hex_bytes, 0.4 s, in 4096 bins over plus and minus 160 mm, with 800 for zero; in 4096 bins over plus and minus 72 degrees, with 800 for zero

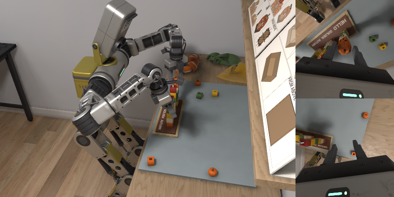R 69 752 941, 36 93 8, 21 1 -98, 47. L 114 826 1299, 0 100 0, 87 0 50, 48. Base. Camera 1027, -2 59 81, 100 4 0

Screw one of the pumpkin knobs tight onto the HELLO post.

8008008008008008009248008008008017FF533917800800800
